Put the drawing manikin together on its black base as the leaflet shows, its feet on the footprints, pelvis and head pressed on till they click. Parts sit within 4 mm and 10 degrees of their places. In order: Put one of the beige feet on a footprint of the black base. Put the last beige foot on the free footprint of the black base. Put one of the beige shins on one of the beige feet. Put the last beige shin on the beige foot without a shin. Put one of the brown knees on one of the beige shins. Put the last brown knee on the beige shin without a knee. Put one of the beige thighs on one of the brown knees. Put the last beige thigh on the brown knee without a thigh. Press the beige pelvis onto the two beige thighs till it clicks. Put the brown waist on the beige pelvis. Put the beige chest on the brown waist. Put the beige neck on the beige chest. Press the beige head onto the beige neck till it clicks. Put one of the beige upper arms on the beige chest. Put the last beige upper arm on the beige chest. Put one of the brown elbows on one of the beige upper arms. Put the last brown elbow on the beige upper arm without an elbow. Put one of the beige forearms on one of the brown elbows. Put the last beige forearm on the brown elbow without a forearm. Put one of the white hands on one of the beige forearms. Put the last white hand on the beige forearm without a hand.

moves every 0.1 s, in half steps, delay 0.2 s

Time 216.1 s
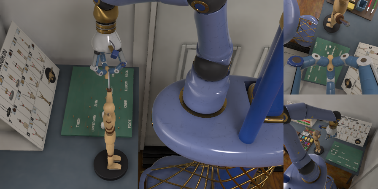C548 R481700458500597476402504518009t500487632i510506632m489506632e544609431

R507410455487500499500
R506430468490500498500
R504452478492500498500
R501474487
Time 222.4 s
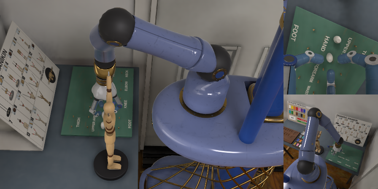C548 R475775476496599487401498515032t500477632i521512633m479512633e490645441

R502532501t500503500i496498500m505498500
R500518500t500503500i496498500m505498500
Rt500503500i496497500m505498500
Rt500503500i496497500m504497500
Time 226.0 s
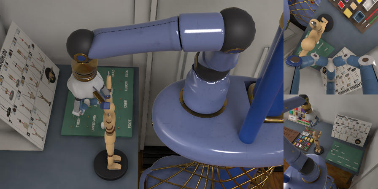C548 R473692415495599516401497484011t500486631i512506631m489507632e558618408

R548464447
R533484467503498497500
R516498483
R507500494
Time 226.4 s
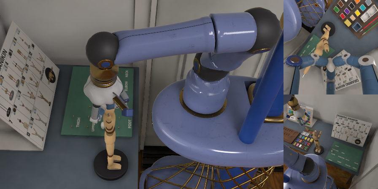C548 R484683403494598520402498480011t500486631i512506631m489507632e567618408

R503500499
hold
hold
R497510505
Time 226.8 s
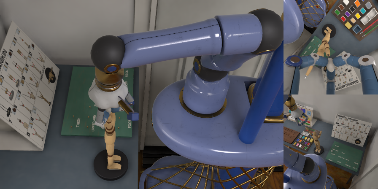C548 R486683402495598520402499480011t500486631i512506631m489507632e568618408

R497520512501500498500
R497522512
R498518508
R499516506
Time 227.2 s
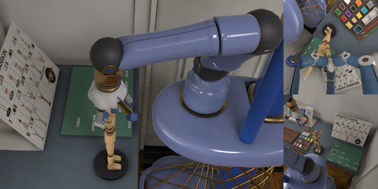C548 R485686403496598520402500480011t500486631i512506631m489507632e567619408

R499516506
hold
hold
R499500502
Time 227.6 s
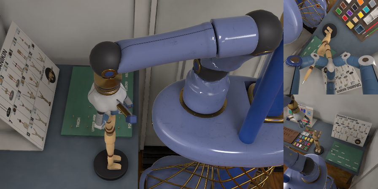C548 R485689405496598520402500480011t500486631i512506631m489507632e567619407

hold
Rt500505497i493497496m507495495
R500500500t500502499i498499499m502498499
R500502500t500499500i501500500m499500500
Rt500498500i501500500m499501500
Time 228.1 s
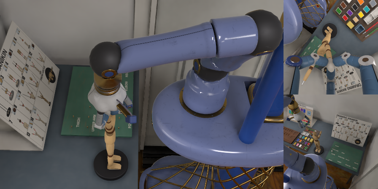C548 R485689405496598520402500480012t500486631i512507631m489507632e567619407

Rt500498500i501501500m499501500
Rt500498500i502501500m498501500
Rt500496500i503502500m497502500
Rt500497500
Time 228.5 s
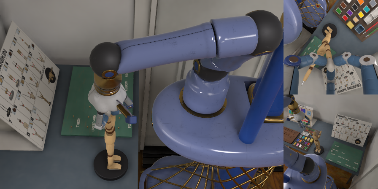C548 R485689405496598520402500480016t500483632i514508632m487508632e567619407

R501494498i502502500m497502500
R502474492t500496500i505503500m494503500
R499452484t500496501i505503501
R492430479e488498501
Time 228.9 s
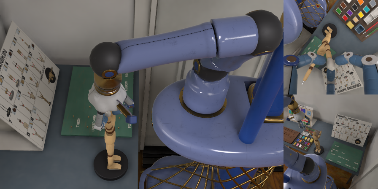C548 R485687404496598520402500480024t500479632i517510632m483510632e567618408

R482428483e476500500
R457476511496496498500t500499500e460498501
R434530542495492497500e446498504
R425562558492490498500e439500503
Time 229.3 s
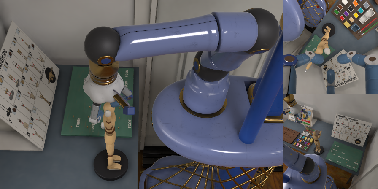C548 R481676402496598520402500479032t500476633i521512633m479512632e562618408

R429570558493490501500
R434572558493492501500
R432572557493492501500
R431572559494492499500
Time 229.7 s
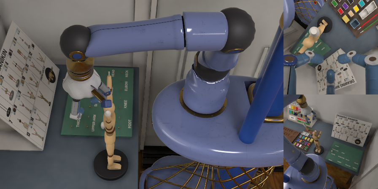C548 R466690413496599515404500473032t500476632i521512633m479512632e549619408

R432572557495490502500e425526501
R431572559495490502500e421530503
R433574559495492502500e419532509
R435574560493492501500e417534517
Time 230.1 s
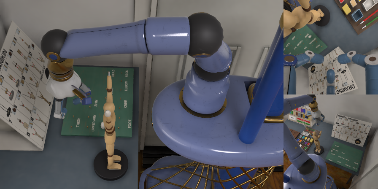C548 R451705424497599510406500467032t500476632i521512633m479512632e532624408

R444578560493492501500e424536522
R465584561493490501500e435530525
R489590561493490501500e451520526
R522590558493492501500e469506525
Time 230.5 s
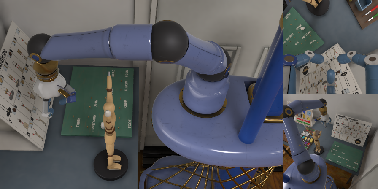C548 R440722436497600506408500461032t500476632i521512633m479512632e516632412

R546588552493492501500e483498523
R565582545493492501500e492492523
R570578543496492500500
R571576542496494500500
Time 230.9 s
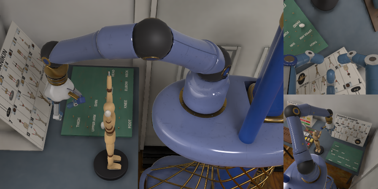C548 R447740448497600500410497456032t500476632i521512633m479512632e511632417

R571576542496494500500
R573576542495492497500
R571576542495492497500e461512550
R563574536494492499500e459518551
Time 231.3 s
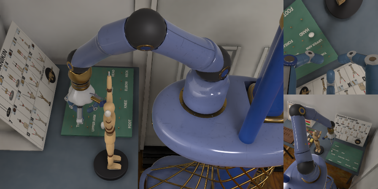C548 R462757456497600496413496451032t500476632i521512633m479512632e506632426

R554568531496494500500e460522554
R538554522
R523540513
R509522504
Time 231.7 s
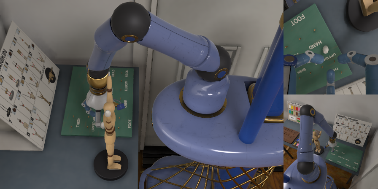C548 R473771463498600493415494448032t500476632i521512633m479512632e497636436

R504506502
hold
hold
hold
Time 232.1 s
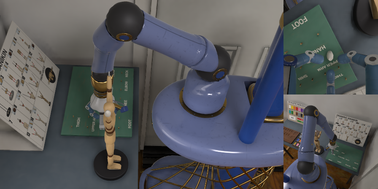C548 R475774464498600493415494448032t500476632i521512633m479512632e496638438

hold
R500500500e500490529
Re503482556
R499500502e504482563
Re505486557
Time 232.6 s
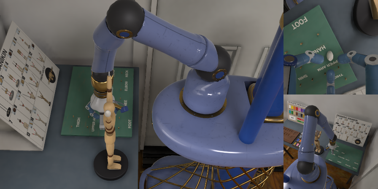C548 R475774464498600493415494448032t500476632i521512633m479512632e496636444

Re502492543
hold
hold
R501520498501498498500t500502500i499499500
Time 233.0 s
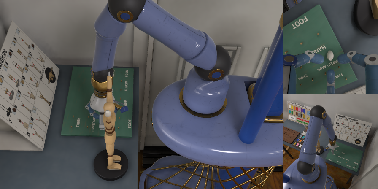C548 R474774464497600493415494448032t500476632i521512633m479512632e496634452

R501540498t500505500i495498500m504498500
R499544497t500505500
R500534500t500504500i495498499
R500518500t500503500i496497499m504498500
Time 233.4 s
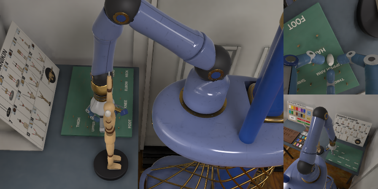C548 R474780463498600494415496447026t500480632i518511633m482511632e492639455

Rt500503500i496497500m504498500
Rt500503500i496497500
Rt500504500i496498500m504498500
Rt500504500i496498500m504498500
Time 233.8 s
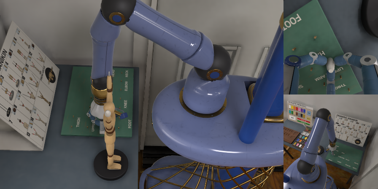C548 R474783463498600494415495448017t500483633i513508633m486508632e491640457

Rt500500499i499500500m500499500
Rt500502498i495497497m504497497
Rt500505496i492495493m508495494
Rt500507495i490494491m511494492
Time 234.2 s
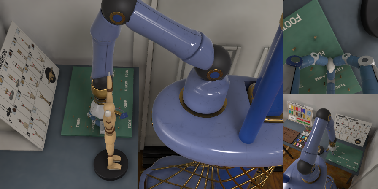C548 R474782463498600494415495448014t500484632i512507633m486508633e491640457

Ri491494493m510495493
R502496501
R502482501i492495495
R498464499498500499500
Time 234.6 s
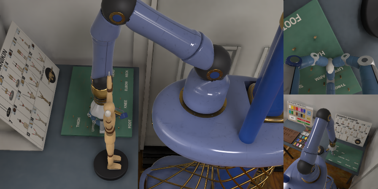C548 R474782463498600494415495448012t500485631i511506631m488507631e491640458

R482450492498504499500t500506497
R466446487499508497500
R459458483500520496500
R458474485499532493500
